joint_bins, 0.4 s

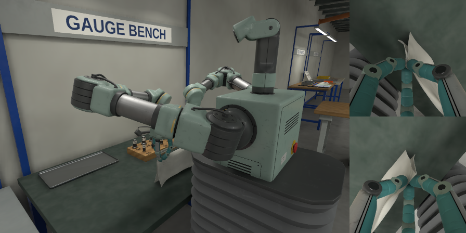R joints 108 32 -106 129 -109 90 70, 369 -112 987, 0 0 -100, -100 3 0, 5, tips 0 -9 146, 8 7 147, -9 7 147. L joints 106 29 -104 127 -110 91 67, 375 93 986, 1 -1 -100, 100 -3 1, 4, tips 0 7 146, 10 -7 147, -9 -7 147. Torso joints 373. Base. Camera -191 641 1372, 64 -72 -26, -75 -67 0

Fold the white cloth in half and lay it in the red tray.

134 129 132 126 136 132 120 0 128 128 128 128 128 128 128 128 128 133 129 133 127 135 133 125 0 128 128 128 128 128 128 128 128 128 128 128 128 128
